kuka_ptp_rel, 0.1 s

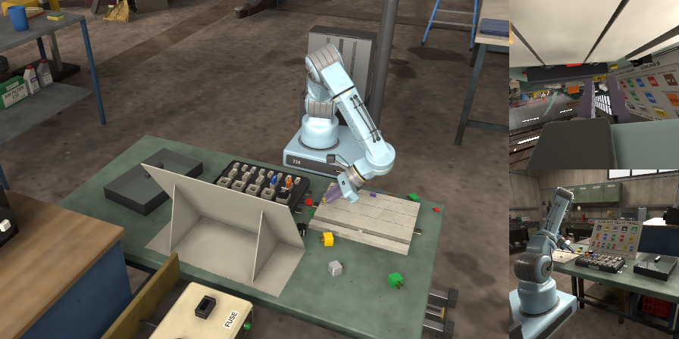R joints -11 44 37 107 -100 96 -60, 522 172 56, 33 -65 -68, 89 46 -1, 18. Torso joints 489. Base. Camera 1688 454 941, -76 -34 -56, -41 91 -1

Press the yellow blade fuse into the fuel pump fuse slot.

PTP_REL {A1 4.25, A2 -1.88, A3 2.97, A4 1.93, A5 3.61, A6 -3.18, A7 0.48}
GRIP(0.0)
